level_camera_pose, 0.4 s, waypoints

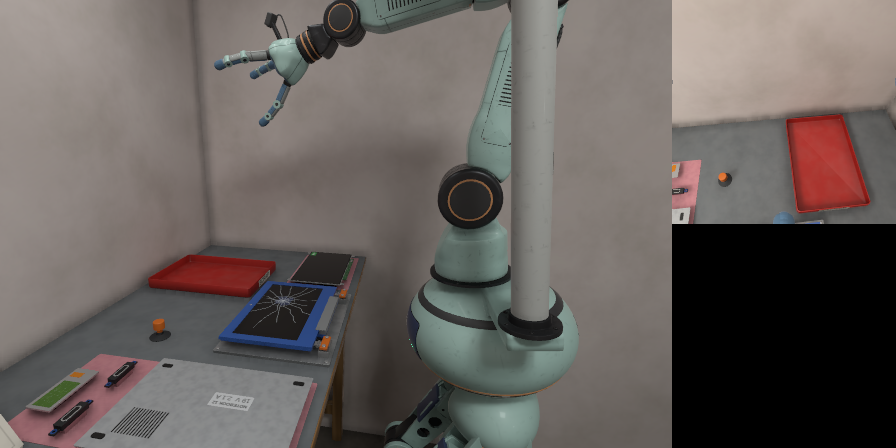R -198 -84 859, -85 46 25, 46 44 77, 142, tips 0 -82 147, 71 41 147, -71 41 147. Base. Camera 435, 0 26 97, 100 -2 0
R451479465415546525546544577142t500500500i500500500m500500500 B500500500

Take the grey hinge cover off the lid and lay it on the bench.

R454483463418553522542529586126t500512500i490494500m510494500
